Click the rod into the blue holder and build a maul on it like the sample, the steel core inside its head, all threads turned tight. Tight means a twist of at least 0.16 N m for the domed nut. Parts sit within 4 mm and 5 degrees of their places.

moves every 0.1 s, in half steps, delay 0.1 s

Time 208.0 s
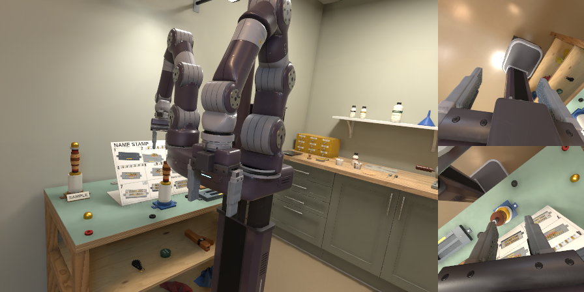C510 R436557524507595470406497467045e454445510 L501555379500600501418500557094e525444414

R432532428482474495500
R446544422482476491500
R462554421486476488500
R473564422488476485500
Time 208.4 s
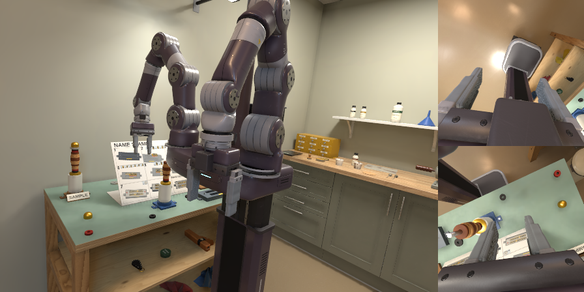C510 R421563510519591463414497450045e439451512 L500555379500600501418500557094e525444414

R480572426492478485500
R485576429496478486500
R487578434499476488500
R488580437500474491500
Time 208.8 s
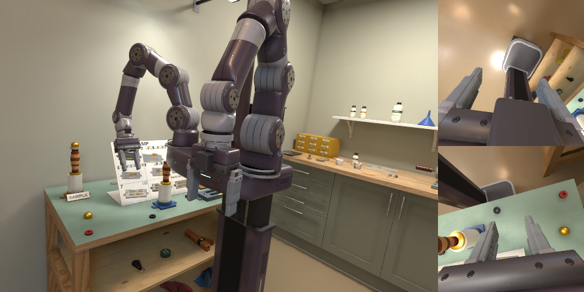C510 R416578495536585463424504435045e418464509 L500555379500600501418500557094e525444414

R484580435502474496500
R480578435504472502500
R474574434503470506500
R467570430502470510500
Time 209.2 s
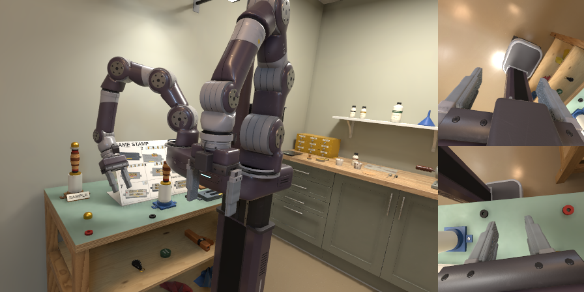C510 R413595481547584473439509422045e404479496 L500555379500600501418500557094e525444414

R462564426500470513500
R460554422498470517500
R460542425498472517500
R464532431496476516500
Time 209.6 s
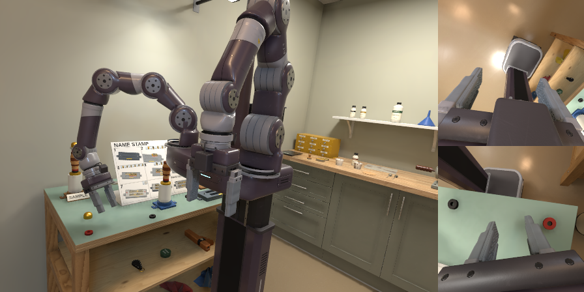C510 R405609466546588484457506410045e398492479 L500555379500600501418500557094e525444414

R474522443495482513500
R483512459494488511500
R492504477
hold
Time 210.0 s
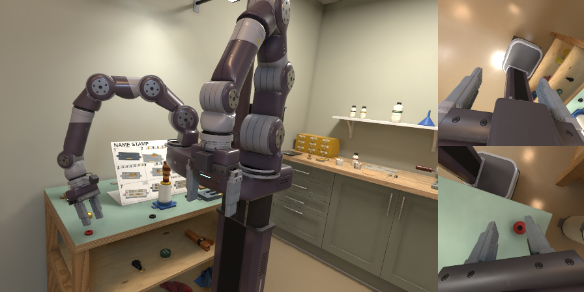C510 R399614454540591489470501405045e399496469 L500555378500600501418500557094e525444414

hold
hold
hold
hold
hold
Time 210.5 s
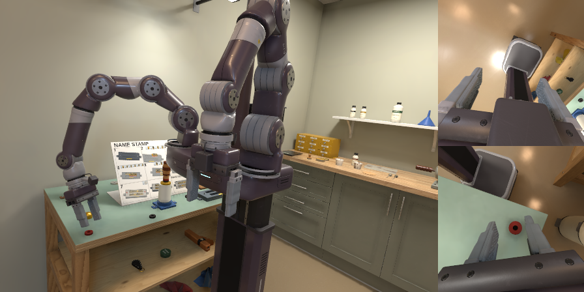C510 R398614453539591488471500404045e399496469 L500555379500600501418500557094e525444414

hold
R502516496
R501534494
R503540495
R501536498
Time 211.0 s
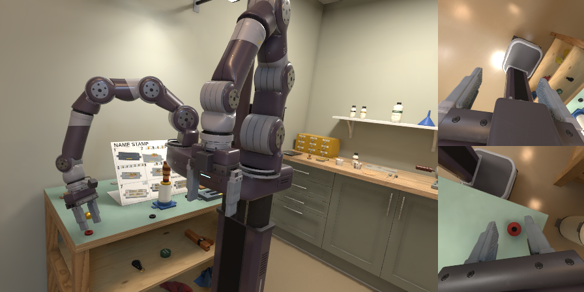C510 R398618452539591488471500404045e398500468 L500555379500600501418500557094e525444414

R500520500
R502506501
hold
R504498502500500500460
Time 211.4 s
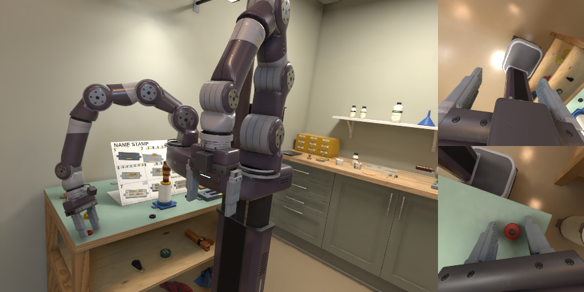C510 R398623452539591488471500404045e397505467 L500555379500600501418500557094e525444414

R502498501500500500460
R502498501500500500460
hold
R502494501
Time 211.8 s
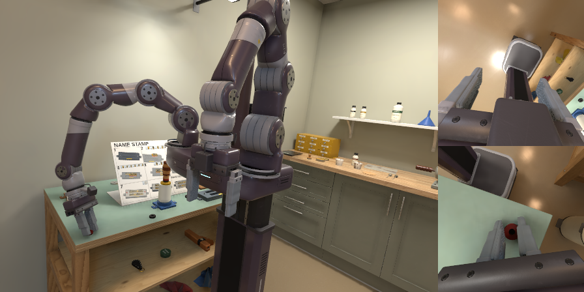C510 R398623452539591488471500404024e397505467 L500555378500600501418500557094e525444414

R504476505
R507458513
R514450537502498496500
R524450562502496492500
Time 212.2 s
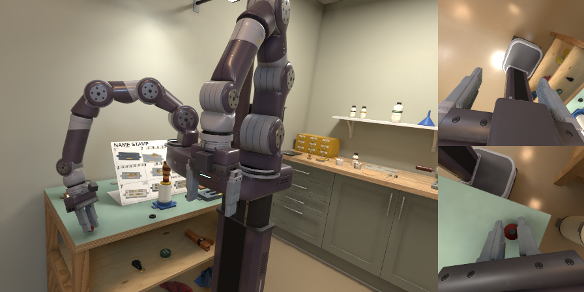C510 R398619453539591488471500404024e398500468 L500555379500600501418500557094e525444414

R532446580501494489500
R535442588501492489500
R537440588500492491500
R538436586500492491500
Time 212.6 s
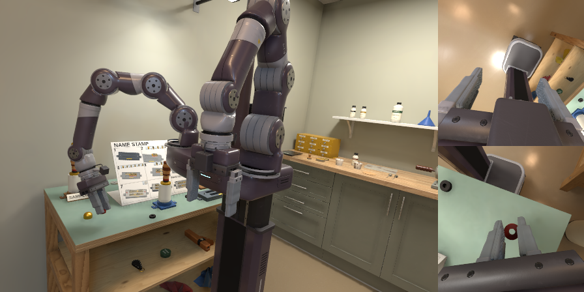C510 R404607468544589489474501403024e399490479 L500555379500600501418500557094e525444414

R539432584499492493500
R540430582498490495500
R542430579496490498500
R544430580498490499500
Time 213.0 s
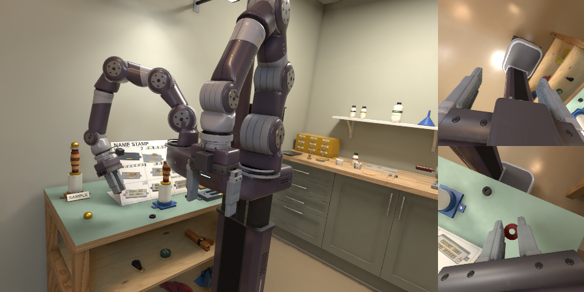C510 R411594486548587490479500402024e405477492 L500555379500600501418500557094e525444414

R547430579499490502500
R548430575499490502500
R552432573501490503500
R555434572503490504500
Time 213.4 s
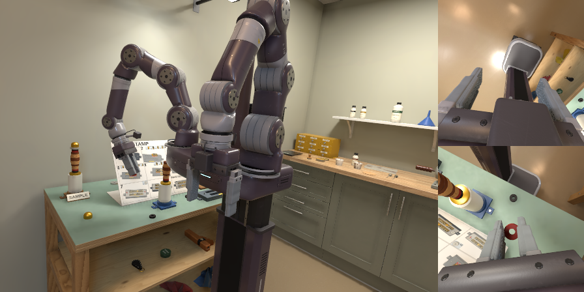C510 R420579502546588490486497401024e418463503 L500555379500600501418500557094e525444414

R559438572502488505500
R565440570503490506500
R565448561505492503500
R562456551506492501500
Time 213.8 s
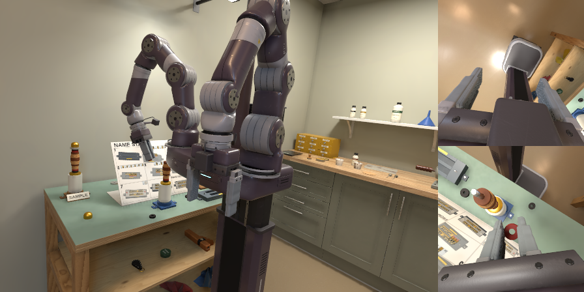C510 R432566517542591493492496400024e436452508 L500555379500600501418500557094e525444414

R548468537506494501500
R536476526504496500500
R522486514
R508494506503498499500
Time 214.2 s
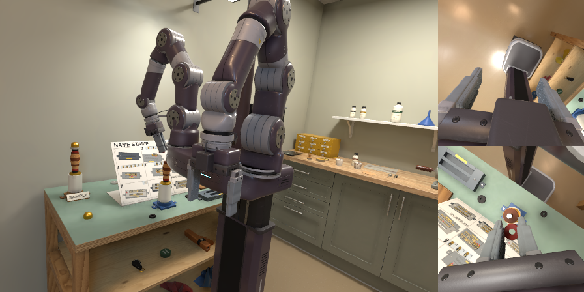C510 R443559526540592498496499400024e448446506 L500555379500600501418500557094e525444414

hold
hold
hold
hold
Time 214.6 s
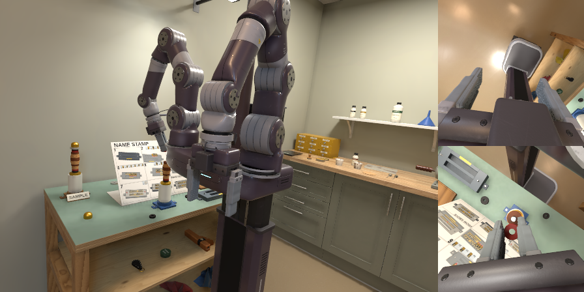C510 R444559527540592499497500400024e449446506 L500555379500600501418500557094e525444414

R512500495
R523502492
R524502492
R518502496
